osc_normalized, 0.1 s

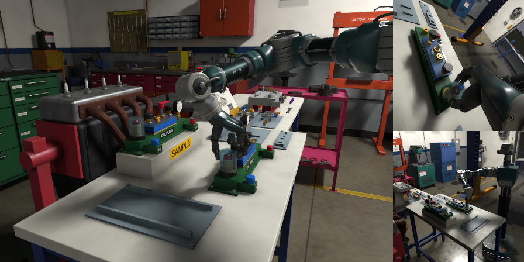R 402 -312 101, -1 0 -100, -91 -42 1, 43, tips 16 17 124, 24 75 125, 6 75 125, -10 43 56, -22 42 51. Base. Camera 365 442 392, 16 -94 -28, -99 -17 -1

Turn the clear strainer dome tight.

[-0.001, 0.002, 0.001, -0.004, 0.001, -0.324, 0.41, 0.000, 0.000, 0.000, 0.000, 0.000, 0.000, 0.000, 0.000, 0.000, 0.000, 0.000, 0.000, 0.000, 0.000, 0.000, 0.000, 0.000, 0.000]
